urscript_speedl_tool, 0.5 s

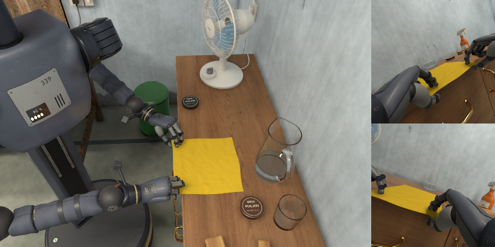R -34 854 501, 56 72 40, 80 -60 -3, 19, tips 16 29 125, 24 61 126, 7 66 126, -10 40 66, -21 39 60. L -43 855 682, 43 75 -50, -77 60 23, 21, tips 15 -28 125, 24 -61 125, 7 -67 126, -10 -40 66, -21 -39 60. Camera 859, 0 74 68, 100 0 0

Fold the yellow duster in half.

speedl(in_tool([-0.001, 0.013, 0.003, -0.23, 0.00, -0.11]), a=5) # right
rq_move(242) # right
set_thumb([-0.001, 0.015, 0.000]) # right
set_index([0.001, -0.019, -0.001]) # right
set_middle([0.002, 0.008, 0.000]) # right
set_ring([0.000, 0.000, 0.000]) # right
set_little([0.000, 0.000, 0.000]) # right
speedl(in_tool([0.000, -0.010, 0.004, 0.23, 0.00, 0.09]), a=5) # left
rq_move(237) # left
set_thumb([0.001, -0.015, 0.000]) # left
set_index([0.001, 0.017, 0.001]) # left
set_middle([0.002, -0.008, 0.000]) # left
set_ring([0.000, 0.000, 0.000]) # left
set_little([0.000, 0.000, 0.000]) # left
